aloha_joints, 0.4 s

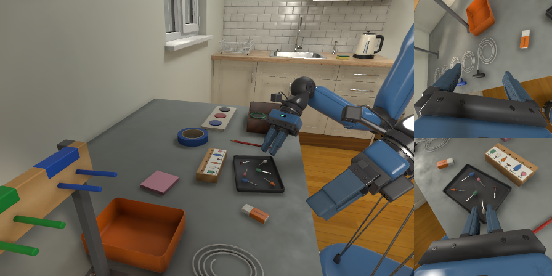R joints -12 4 114 26 -82 147, 535 -23 46, 45 53 -72, 77 -64 0, 19. L joints 16 -3 139 0 -88 121, 497 336 139, 72 20 -66, -41 -65 -64, 94. Torso joints 635. Camera 642 657 409, 11 -89 -44, -99 -13 0
[0.283, -0.049, 2.422, 0.006, -1.527, 2.109, 1.00, -0.207, 0.079, 1.984, 0.446, -1.430, 2.558, 0.20, 0.635]

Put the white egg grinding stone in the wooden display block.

[0.283, -0.051, 2.421, 0.006, -1.525, 2.109, 1.00, -0.218, 0.082, 1.948, 0.442, -1.396, 2.553, 0.17, 0.635]
